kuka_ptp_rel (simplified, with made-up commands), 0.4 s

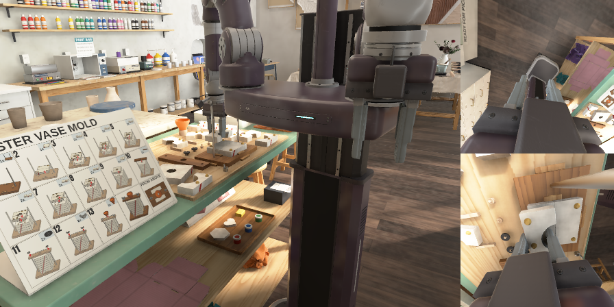R joints 120 25 45 104 3 6 45, -83 -438 952, 1 1 -100, -21 98 1, 38. L joints 20 -6 35 109 0 43 0, 338 289 1156, -1 -1 -100, 35 -94 0, 42. Torso joints 854. Base. Camera 783 425 1307, -69 -64 -34, -67 74 -3

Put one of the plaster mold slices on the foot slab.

R: PTP_REL {A1 0.63, A2 0.01, A3 0.50, A4 -0.37, A5 2.59, A6 -0.14, A7 -2.49}
R: GRIP(30.2)
L: PTP_REL {A1 0.06, A2 -0.03, A3 0.01, A4 0.03, A5 0.02, A6 -0.01, A7 -0.07}
